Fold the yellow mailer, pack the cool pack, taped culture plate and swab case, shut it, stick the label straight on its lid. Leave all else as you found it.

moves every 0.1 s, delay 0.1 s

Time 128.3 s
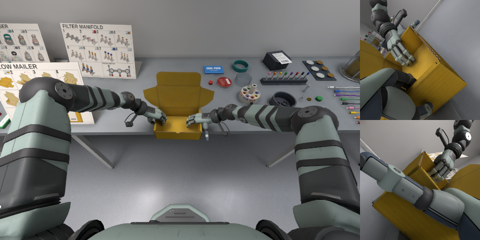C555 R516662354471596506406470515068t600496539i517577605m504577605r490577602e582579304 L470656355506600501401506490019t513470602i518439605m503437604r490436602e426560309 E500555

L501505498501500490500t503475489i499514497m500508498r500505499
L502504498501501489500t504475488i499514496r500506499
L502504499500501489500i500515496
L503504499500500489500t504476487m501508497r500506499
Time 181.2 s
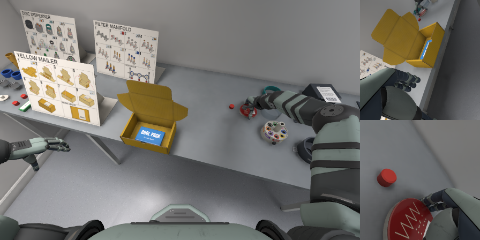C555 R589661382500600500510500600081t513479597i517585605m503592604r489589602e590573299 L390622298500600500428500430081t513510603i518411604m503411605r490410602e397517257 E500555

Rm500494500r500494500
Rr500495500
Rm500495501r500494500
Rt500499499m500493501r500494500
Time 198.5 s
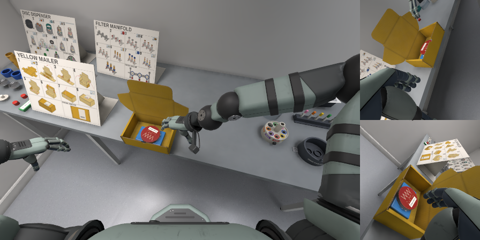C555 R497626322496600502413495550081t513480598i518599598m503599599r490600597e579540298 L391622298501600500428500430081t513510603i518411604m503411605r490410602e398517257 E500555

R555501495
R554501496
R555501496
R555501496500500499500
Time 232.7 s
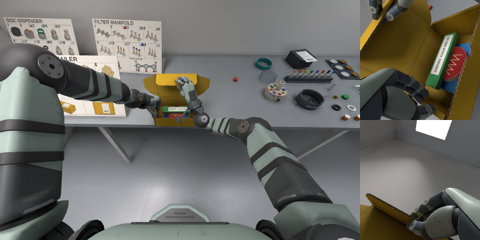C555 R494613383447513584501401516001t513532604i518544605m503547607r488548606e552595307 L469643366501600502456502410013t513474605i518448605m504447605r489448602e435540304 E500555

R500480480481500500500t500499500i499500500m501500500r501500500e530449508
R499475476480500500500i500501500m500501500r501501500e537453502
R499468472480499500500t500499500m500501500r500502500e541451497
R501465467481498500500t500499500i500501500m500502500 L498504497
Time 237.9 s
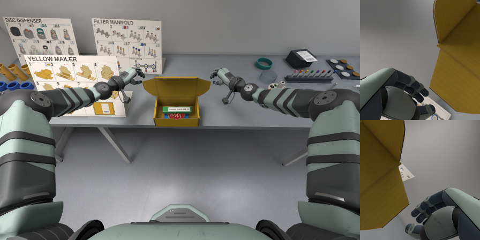C555 R538622397464574557461433563012t512527605i518552605m503552605r490553602e583564302 L450623398537574555458567438014t512474605i518448605m504447605r489448602e412565303 E500555

hold
R499500499500499500500 L502500499
R491501498 L508502498
R483503497 L514505497
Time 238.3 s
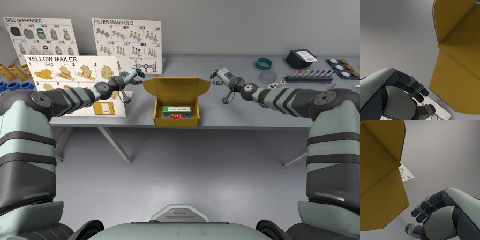C555 R537622397464574556460433563012t512527605i518552605m503552605r490553602e583564302 L451623398537574555458567438014t512474605i518448605m504447605r489448602e412565303 E500555

R483503493 L514504494
R489502490 L509503490500499500500
R494500488500501500500 L505500488
R497499488500502500500 L504500488500498500500
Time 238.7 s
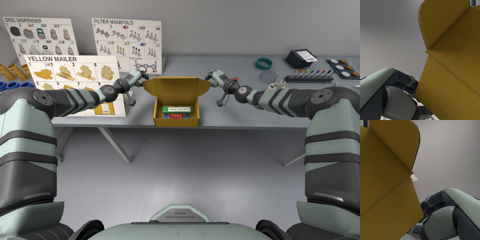C555 R532623394464574556461433563012t512527605i518552605m503552605r490553602e581563302 L455625395537575556459567438014t512474605i518448605m504447605r489448602e414564303 E500555

R497500489500504500500 L503500489500496500500t501499500
R497501490500506500500t502500500 L502501489500494500500t502499500
R497500490500508500500t503500500e503497498 L502500490500492500500t503499500
R497500490500510500500t504500500 L502500491500490500500
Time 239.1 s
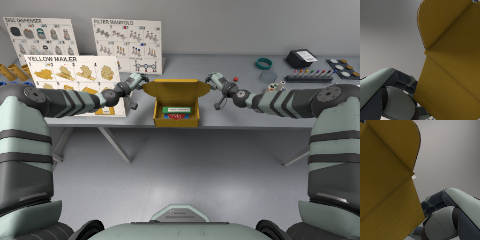C555 R531623391468574559465433565013t510526604i518552605m503552605r490553602e582561302 L456625392533575558463567435014t510474605i518448605m504447605r489448602e412560303 E500555

R498500491500512500500t505501500 L503500492501488499500t504499500
R498500492500514500500 L503500492501486499500t505498500e499497499
R497500493500515500500t506502500 L503499493500484500500
R497499494500516500500 L503499494500483500500t506498500
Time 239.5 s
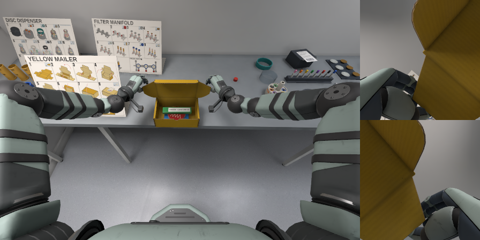C555 R532624388479574563476433571014t510525604i518552605m503552605r490553602e583559301 L455626389522574563475567430014t510474605i518448605m504447605r489448602e412557302 E500555

R497499494500517501500t507502500 L503499494500483500500
R498499494500516501500 L503499494500484499500
R497500496500511500500 L502499496500489500500t505499500
R498500498t505501500
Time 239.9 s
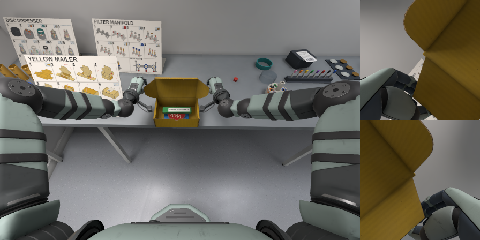C555 R532624386493574567493433574013t513527604i518552605m503552605r490553602e582558302 L455625387508574567491567426013t512473605i518448605m504447605r489448602e412556302 E500555

L502500499500499500500
hold
R498499499t504499500i500502500m500502500r500501500 Lt504502500i500498500m500499500r500498500
R496498498500501501500t503494500i500505500m500506500r500505500 L504498498500499498500t503506500i500495500m500495500r500494500
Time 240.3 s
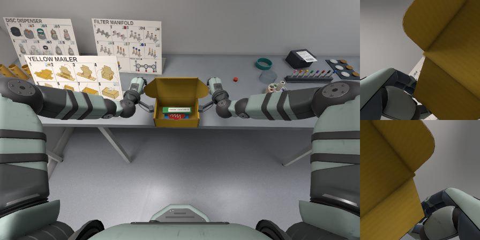C555 R532624386495574567494433574012t514527604i518552605m503552605r490553602e581559302 L455626387506574567492567426013t513473604i518448605m504447605r489448602e413556302 E500555

R494498497500502503500t503489500i500509500m500509500r500508500 L506498497500499497500t503511499i500492500m500492500r500491500
R494498496500502503500t503485499i500511500m500510500r500511500 L507497496500498497500t503515499i500490500m500489500r500490500
R494498496500502503500t503483499i500511500m500511500r500511500 L507498495500498497500t503517499i500489500m500489500r500489500
R493498496500501503500t502482499i500511500m500511500r500511500 L507498496500499497500t502519499i500489500m500489500r500489500
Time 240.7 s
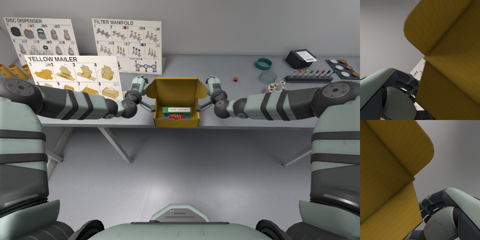C555 R530623385494574567497433574034t514515604i518562605m503562605r490563602e581559302 L457625386507574567496567426034t514485604i518438605m503438605r489438602e413556302 E500555

R493497496500501503500t502481498i500511500m500511500r500511500 L507498497500499497500t502519499i500489500m500489500r500489500
R494497496500501503500t502481498i500511500m500511500r500511500 L506497497500499497500t502519498i500489500m500489500r500489500
R494497497500500503500t501485498i500509500m500509500r500509500 L506497496500500497500t503515498i500491500m500491500r500491500
R494497497501500504500 L506496496500500497500
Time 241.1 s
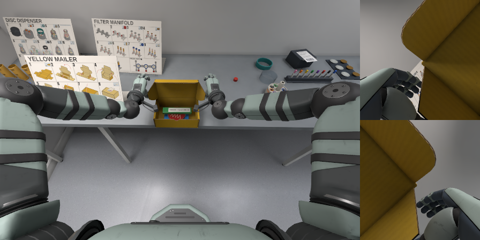C555 R527622384492574567501433574070t515493603i518576605m503576605r489576602e581559302 L459624385510574567499567426070t515507603i518424605m503424605r489424602e413556302 E500555

R493496497501500504500t501496500 L507496497501501497500t502503500
R494497498500499503500t502501501 L506496498501501497500t501499501
R494496499500499503500t501504501 L506496498500501497500t500496501
R494495499500499502500t501506501 L506495498500501497500t499494501
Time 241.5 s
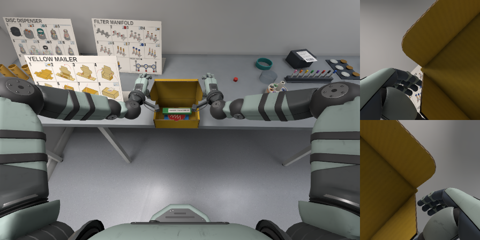C555 R525621384487573567503433574078t514489603i518579605m503579605r489580602e581560302 L462623384514573567501567426078t515512602i518421605m503421605r489420602e413556302 E500555

R494495498501499502500t501506501 L506495499500501497500t499493501
R494494498501498502500t501506501 L506495499500501498500t500493501
R495494499501498502500t501505501e501503500 L506494499501501498500t501494501
R495494499501498502500t501505500 L506494499501502498500t501495501
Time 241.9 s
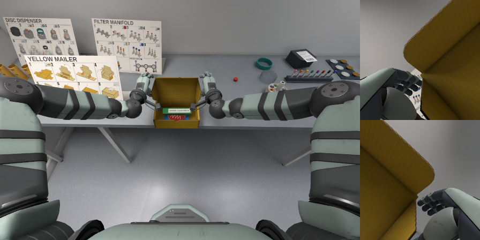C555 R522619383484572567503432574071t513496604i518579605m503579605r489580602e580559302 L464621384517573566502567426070t512503604i518421605m503421605r489420602e413555302 E500555

R495495499t502504500 L506494499501502499500
R495494500501499501500 L506494499502502499500
R495494500502499501500 L505494499502501498500t502498500
R495493500502498502500t502501501 L505494500502501498500t503498500
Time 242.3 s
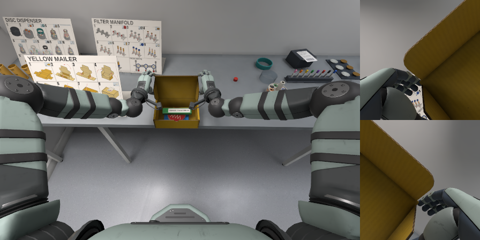C555 R520617384481571568503432573067t512500604i518579605m503579605r489580602e580559302 L467619385521571567501569427067t511501604i518421605m503421605r489420602e414554302 E500555

R495494499502498502500 L505493500502501499500
R497496499 Lt504499501
Rt503501501 Lt504499501
hold
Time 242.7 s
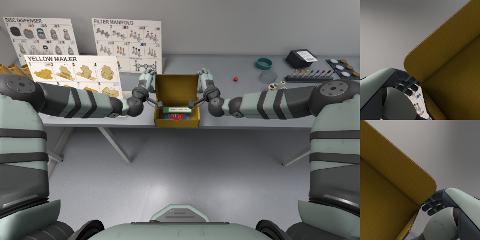C555 R518615384478569569503430571068t512499604i518579605m503579605r489580602e579558303 L468617385522569569501570429067t511500604i518421605m503421605r489420602e415554302 E500555

Lt504499501
Lt504499500
Rt504501500 Lt505500500
R499495501500498495500 L504497502500503504500
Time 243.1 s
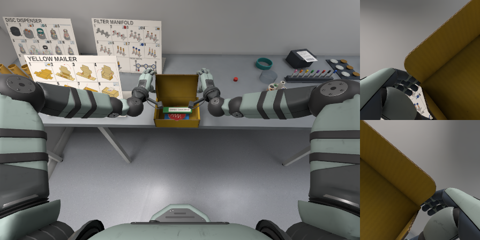C555 R518615384478569569503430571068t512499605i518579605m503579605r489580602e579558303 L468617385522569569501570429067t512500605i518421605m503421605r489420602e415554302 E500555

R497491504499494489500 L507494506499507510500
R496490506497491487500 L508493507497510513500
R497493504495490488500 L507495505495511512500
R497495502493488491500 L506497503493513509500t502499500
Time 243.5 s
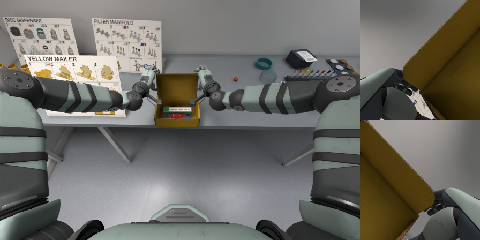C555 R517613386482574565486433573068t513498604i518579605m503579605r489580602e579555302 L471616388520574564484567428068t514501604i518421605m503421605r489420602e416551302 E500555

R497498501491487494500t502502500 L505499501491514507500
R497501500490486495500 L504501499490514506500
R496502499490486496500 L504502499490514505500e501498500
R496503497490486496500 L504503497490513505500t501499501e501501501
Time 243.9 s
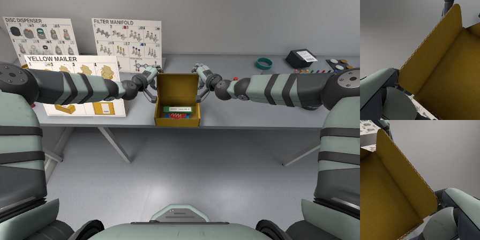C555 R516613387479583551466445576068t514499604i518579605m503579605r489580602e579550301 L473616388523583550463555425068t514501604i518421605m503421605r489420602e417547301 E500555

R496504494491487496500 L504504494491513504500e501502501
R496506489493487497500t501502501 L503507489493512503500e502502501
R496508485495488498500 L503509485495511502500t501498500
R497510482497490498500 L503510481497511502500
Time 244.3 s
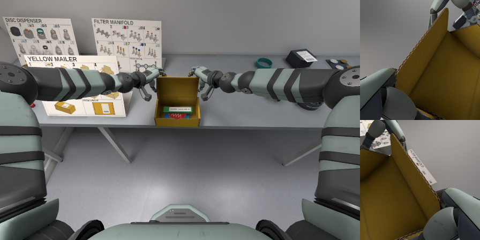C555 R514616383475590537449455574068t513499605i518579605m503579605r489580602e579548300 L474619385526590536447544428068t513501605i518420605m503421605r489420602e417546301 E500555

R497512479498490498500t501502500 L503512479498510502500
R497515479497490498500t500502500 L502515479497510503500
R497517481496491497500 L502517481496510504500i499500500
R497519484495491496500t501501500 L503519483495509504500t501500500
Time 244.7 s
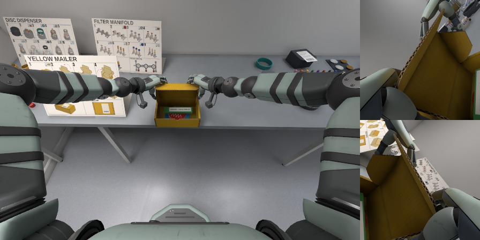C555 R513621376473592529437460567067t512500605i518580605m503579605r489580602e581549300 L475624377527592528435539435067t513500605i518420605m503421605r489420602e416547301 E500555

R497520485495492495500 L503521485495508505500
R497522486496494496500 L502523486496506504500
R497522487498497497500t501501500e498513505 L502522487t502500500i501503501
R498516490e500511503 L501516490499501501500
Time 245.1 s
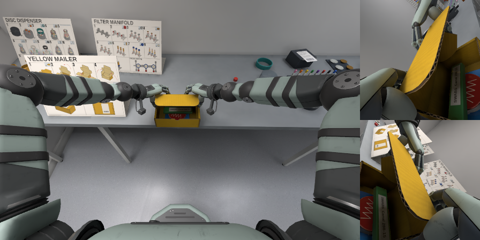C555 R512631369476595521428468562069t512498604i517581605m503579605r489580602e580552301 L476634371525595520426532440070t512502604i516417605m503421605r489420602e418550303 E500555

R500506495i501497500 L500507495i502505501
L500502498i502506501
Lt502498501i502506501
Rt502502501i500498501m500501500r500501500 Li501507501
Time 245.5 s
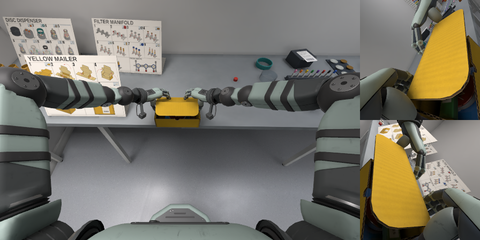C555 R512633368477595521428469562069t512498604i518580605m503579605r489580602e580553301 L476636370525595520426532441071t513503604i517418605m503421605r489420602e418550303 E500555

R507492499t502501501i500500501m500502500r500502500 Lt501497501i501507501
R514482499499501500500 Lt501496500i501507501
R515474497497506498500i500501500 Lt500497501i500505501m500501500r500502500
R510472494495512496500t499500500 Lt500493501i500506501m500502500r500505500
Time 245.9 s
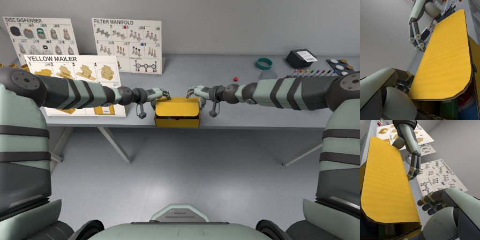C555 R515628368477595520429470564070t514498605i518580606m503581605r489581602e582551300 L476636370525595520426532441070t513502604i518418605m503421605r489420602e418550303 E500555

R503471492493516494500t499499500i500501500 Lr500505500
R498472492491519493500
R493477493490520493500
R489484493489520493500 Lr500501500
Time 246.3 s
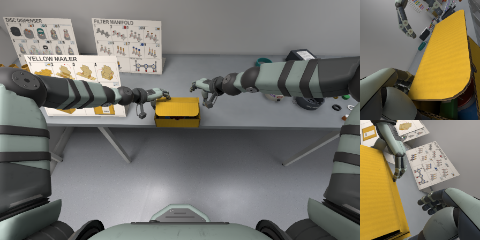C555 R516617365489598514445483581071t513498605i518581606m503581605r489582602e579538296 L476636370525595520426532441067t513500605i517418605m503422605r489425602e418551303 E500555

R483492494489520494500 L500501499
R479497495488520495500
R477502495488519496500 Lt500497500
R478504496488518496500 Li500505501
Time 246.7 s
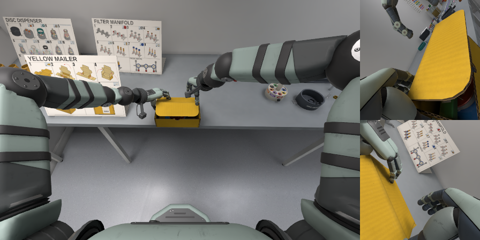C555 R510614363499600499469501595071t513497605i518581606m503581605r489582602e564530296 L477636370525595520426532441067t513500605i517418605m503422605r489426602e418551303 E500555

R482508497491514496500 Lt500499500
R488512497494510497500 Lt501500500i500504501
R494518498497505499500 Lm500499500
R499522498499502500500 Lt501500500
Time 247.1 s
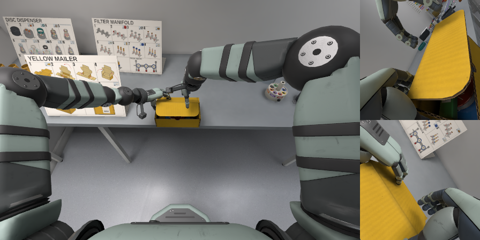C555 R503619361502599487487514598071t513497605i518581606m503581605r489582602e549532299 L477636370525595520426532441068t512501605i517418605m503422605r489426602e418551303 E500555

R501517499
R502507499500500500500
Lt501497501
Li500505501m500501500
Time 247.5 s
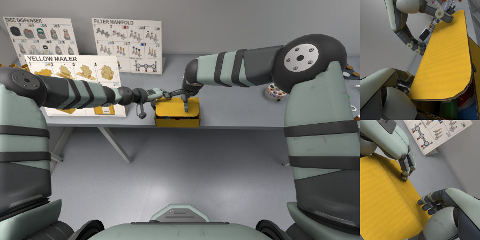C555 R502624361502599486488514598071t513497605i518581606m503581605r489582602e547536301 L477636369525595520426532441069t512502605i517418605m503422605r489426602e418550303 E500555

Lt502495501i500506501
Lt502494501i500507501
hold
Lt502496500
R502500500 Lt501497500
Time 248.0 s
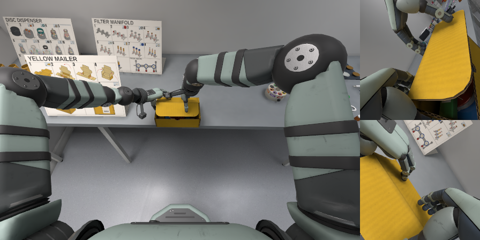C555 R503624361502599486488514598071t513497605i518581606m503581605r489582602e547536301 L477636370525595520426532441066t513499605i517418605m503422605r489426602e418551303 E500555

Li501507501
R501500499 Li501506501
hold
R501500498503500501500t499501500i500499500m500497500r500497500 Lt500499500i500504501
